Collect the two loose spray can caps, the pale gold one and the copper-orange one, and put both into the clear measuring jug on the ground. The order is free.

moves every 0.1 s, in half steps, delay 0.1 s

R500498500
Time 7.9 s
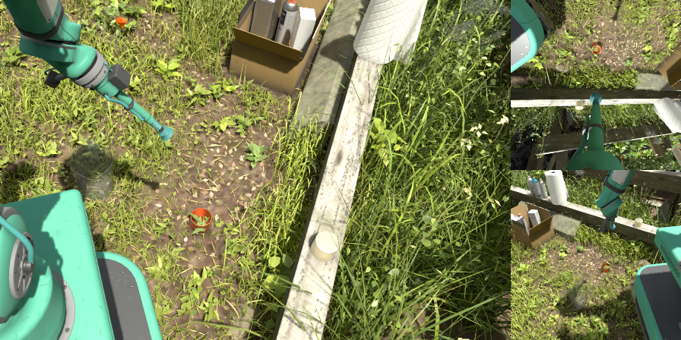C552 R484692414562578507494495600040e440547363

R509500496500502498500
R523504492501506494500
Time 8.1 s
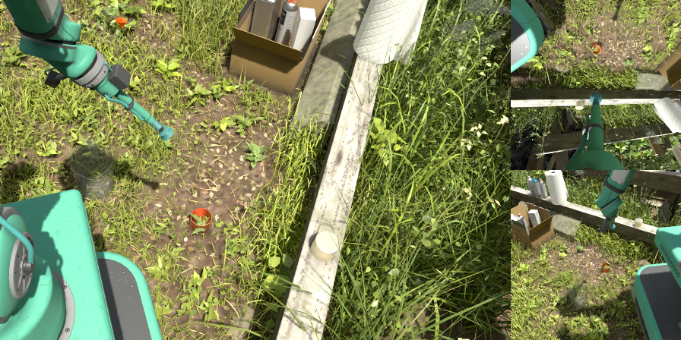C552 R484692414562578507495495600040e440547363

R548510483502512489500
R573514476501520486500
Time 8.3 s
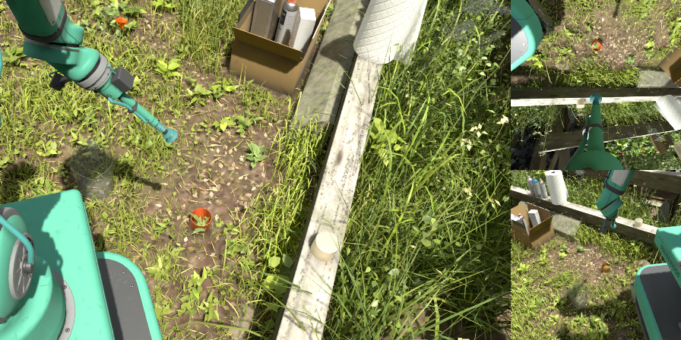C552 R488693413564576505498495600040e440548364

R589516473501524484500
R596518470501524484500
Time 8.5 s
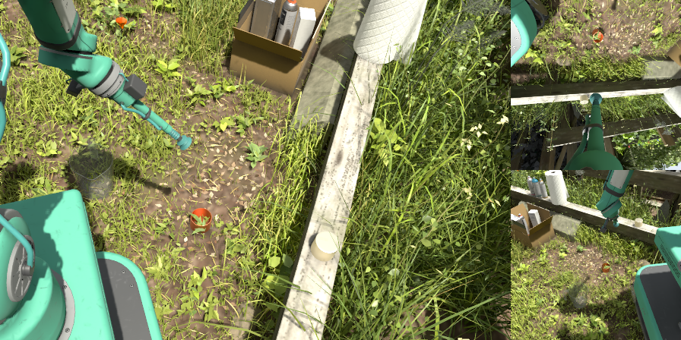C552 R499695409570572498508495600040e445553369

R600516467503524485500
R600514467504524487500
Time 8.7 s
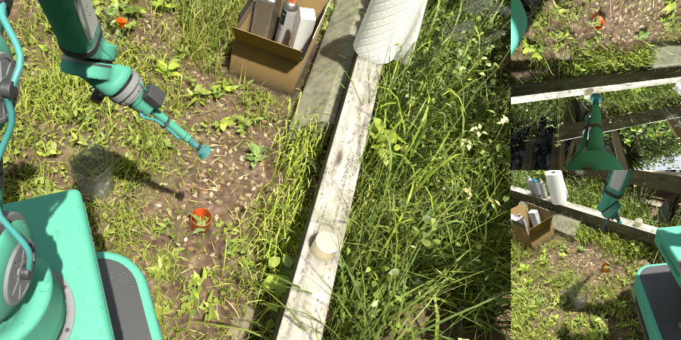C552 R508697407572569493515494599040e448556371

R600516467505524493500
R600516469506524501500
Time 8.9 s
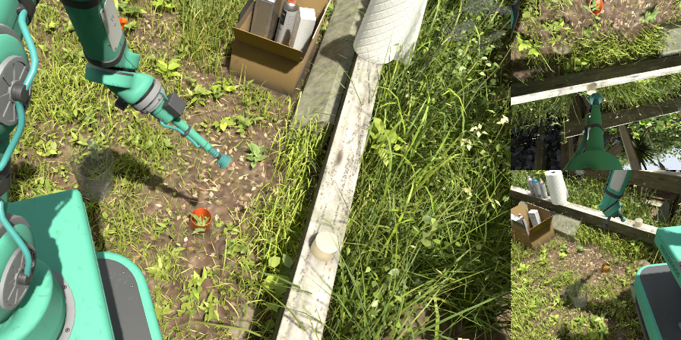C552 R519699403574566487524492597040e454559373

R600518469510524510500
R598518469513522516500
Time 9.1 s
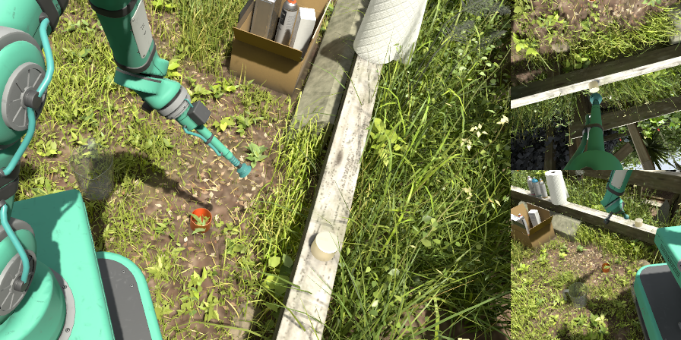C552 R530701400571568482534490594040e462562374

R598522469516522519500
R598524469518522521500
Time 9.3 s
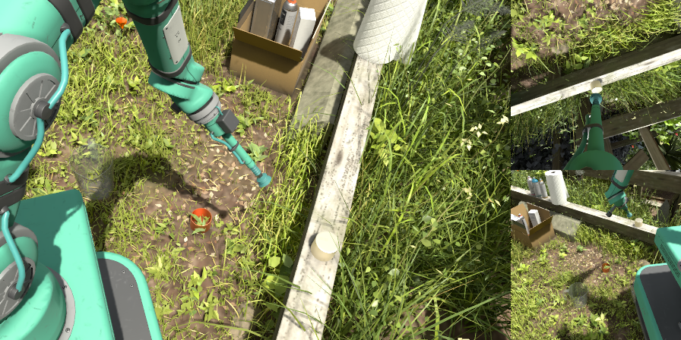C552 R541703396564574480543488590040e472562371

R596528470518522521500
R594530472520522519500
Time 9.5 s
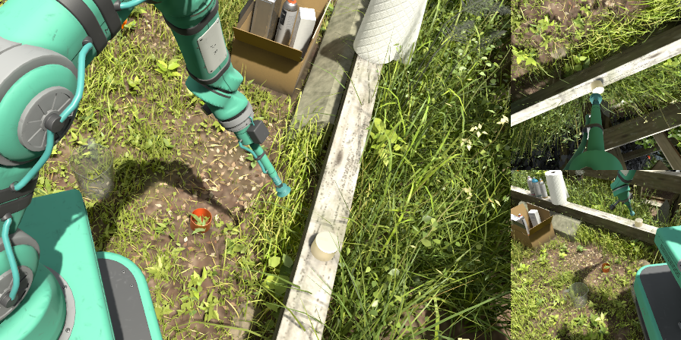C552 R553706393556580480552486584040e481562367

R588534471520522519500
R581532475520522521500
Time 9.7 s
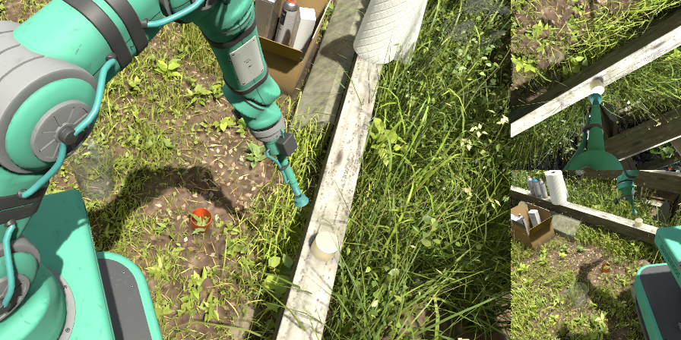C552 R563710390548586481560484578040e491564364

R562526482515518517500
R541516488510512512500
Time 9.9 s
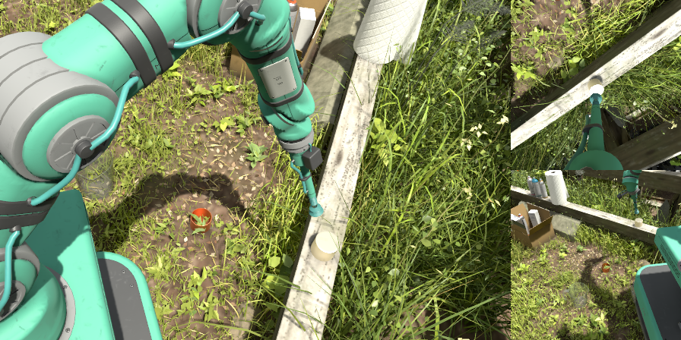C552 R572714387539591483568484572040e499567360

R521508492507506505500
hold
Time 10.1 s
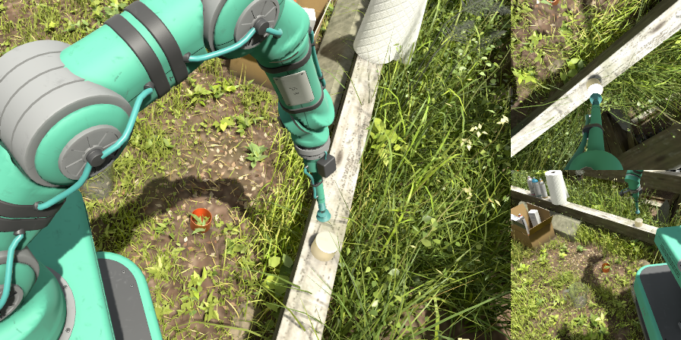C552 R575716386535593485571485568040e504569358

hold
hold
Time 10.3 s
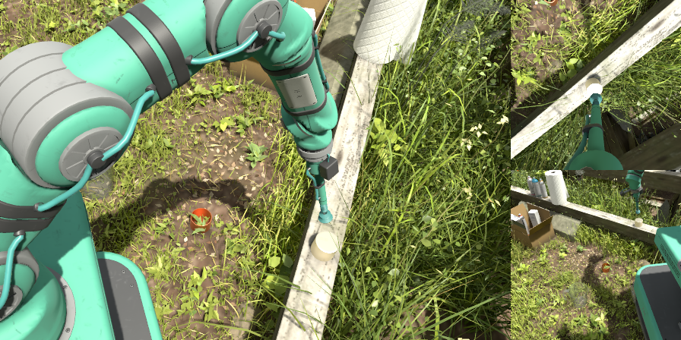C552 R576716386535593486571484568040e505569357

R500498500
hold
hold
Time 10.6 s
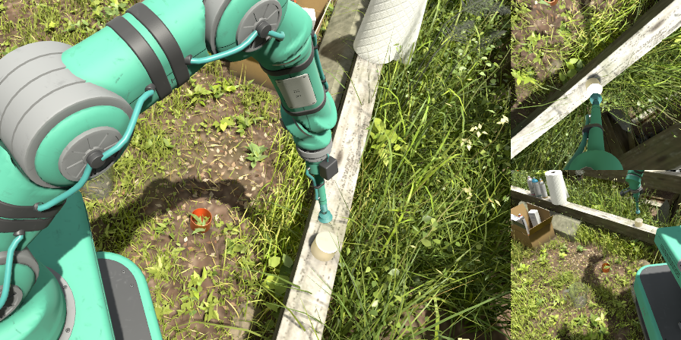C552 R576716386535593486571484568040e505569358

R500496498
R500496498500500502500
hold
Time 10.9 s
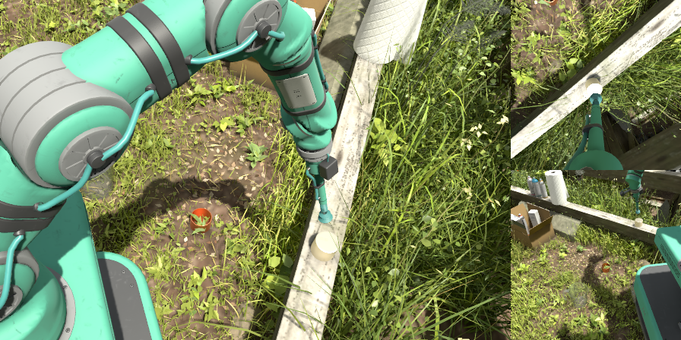C552 R576716386535593486571484568040e505569357

R500498500500500500500
R498498500
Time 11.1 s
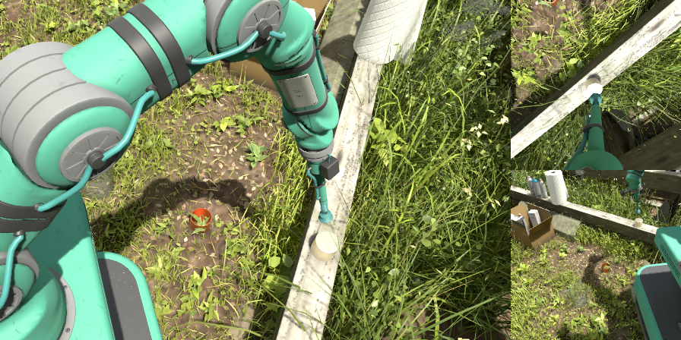C552 R576716386534593486571484568040e505569357

R500498498500500502500
R507504495504500509500
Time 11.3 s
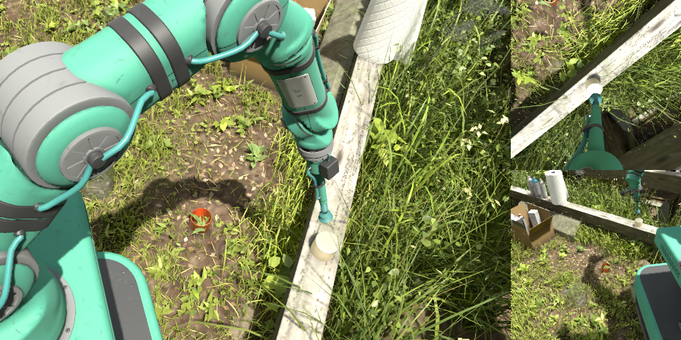C552 R576716386534593486571484568040e505569357

R517512491508500519500
R524526485511500524500
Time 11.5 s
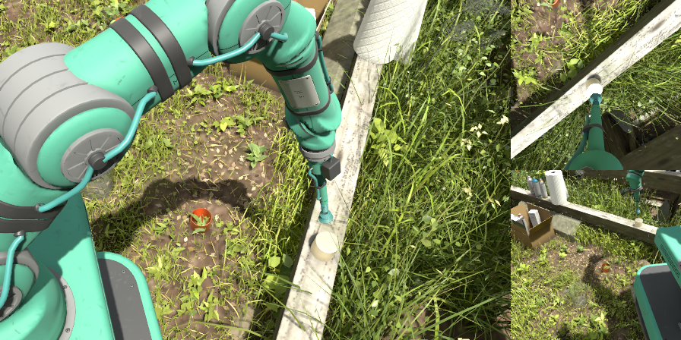C552 R576717385531594486572486568040e507569357

R528538485513500526500
R524554487513500528500
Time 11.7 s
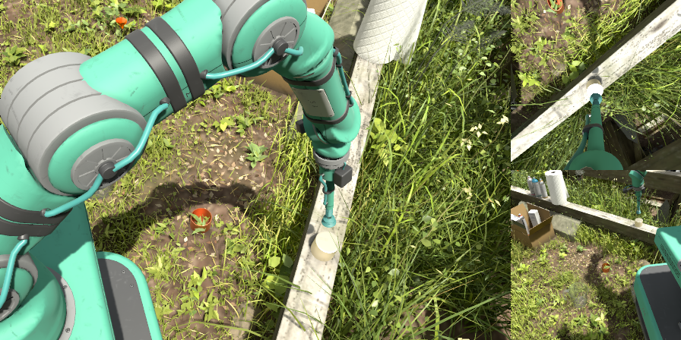C552 R580721383520598491573491567040e515575352

R515562491513500528460
R506558497510498521500
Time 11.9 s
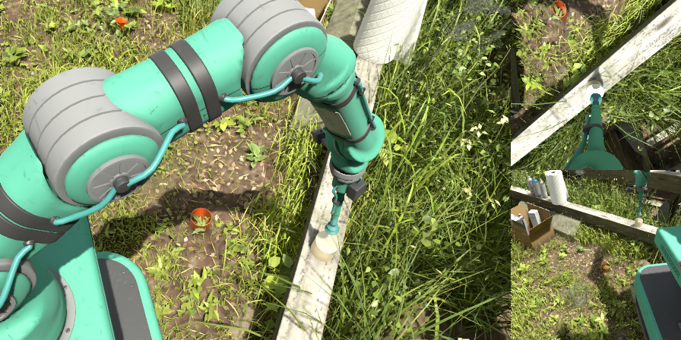C552 R582726382512599495574495567040e519578351

R504542499506498511500
R500528500503500506500
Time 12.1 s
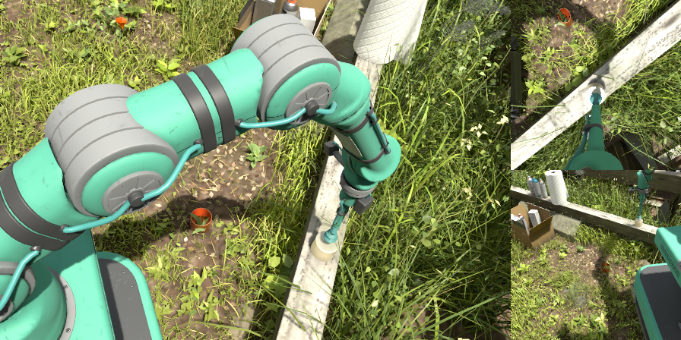C552 R583733382503600498574499567040e524586350

R500518498502500502500
R500508498
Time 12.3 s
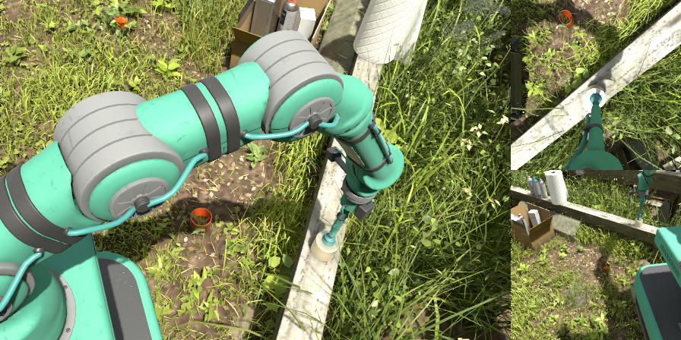C552 R583737382500600500574500567000e526590349

hold
hold
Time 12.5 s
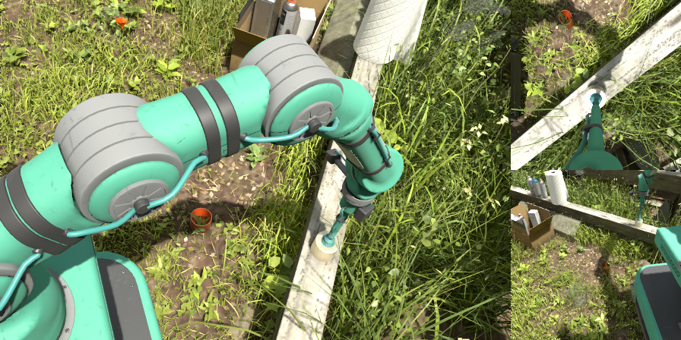C552 R583737382500600500574500567000e526590349

R498486500500502500500
R496468501500504500500
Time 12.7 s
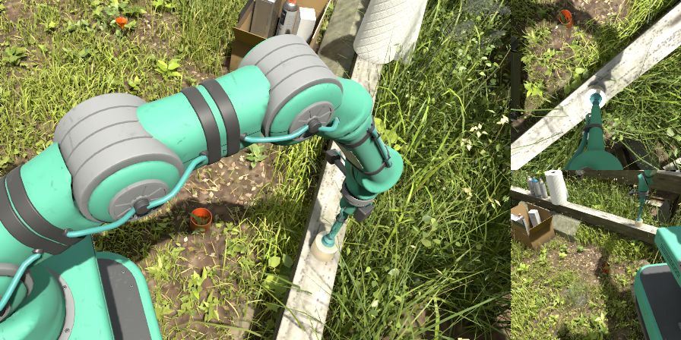C552 R583737382500600500574500567000e526590349

R479448510504506501500
R457442520507508505500
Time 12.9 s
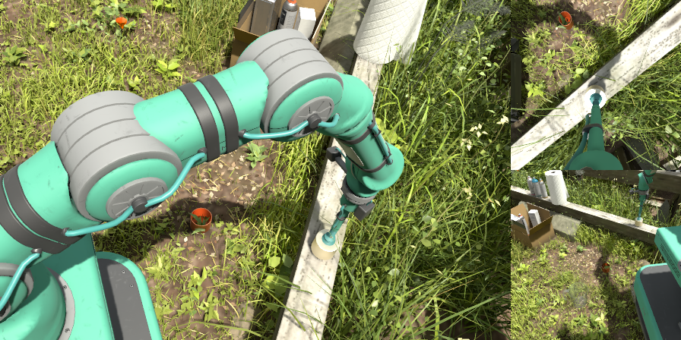C552 R582734382501600500575499566000e525587349

R435452533511510506500
R418472542518514511500
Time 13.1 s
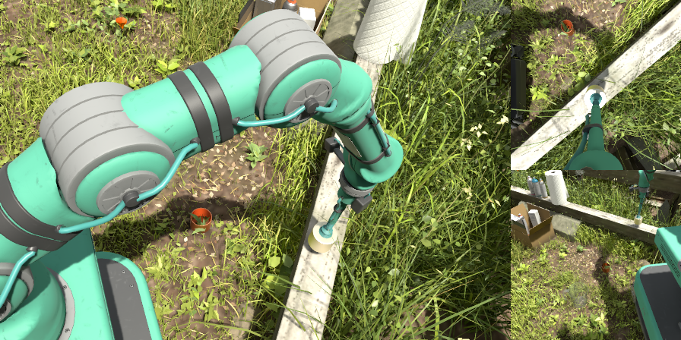C552 R578727384500600503577498564000e522581348

R408488544523514514500
R408496544523514516500
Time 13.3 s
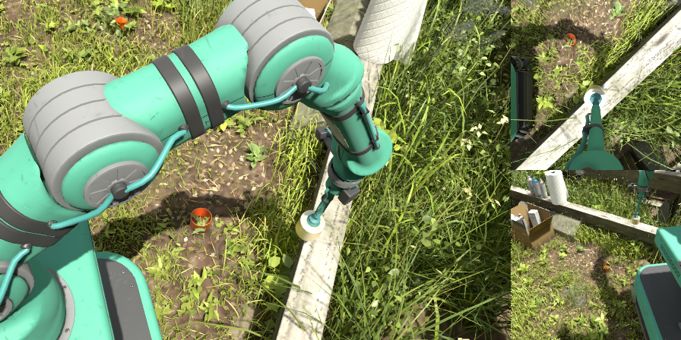C552 R566724390496599512581496558000e516573348

R408504544522514520500
R409508546522514522500
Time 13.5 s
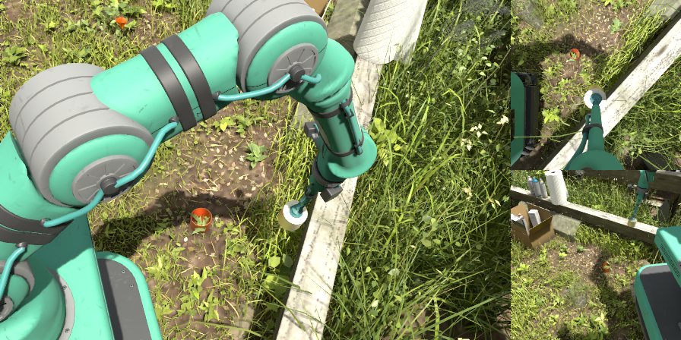C552 R558724394493598518584496555000e515572348

R409510546521514525500
R409512546519514527500
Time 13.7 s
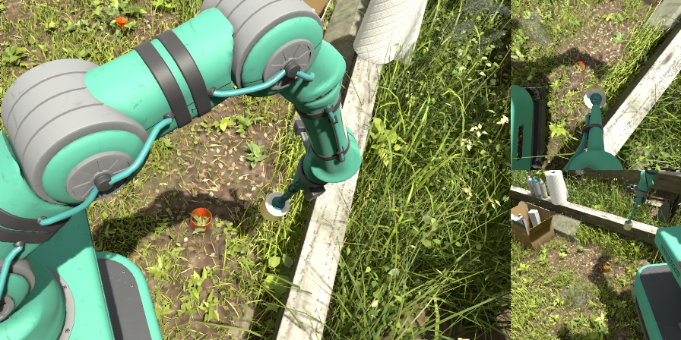C552 R548725399486595527587499550000e514572349

R409514546516512530500
R409516546514512530500
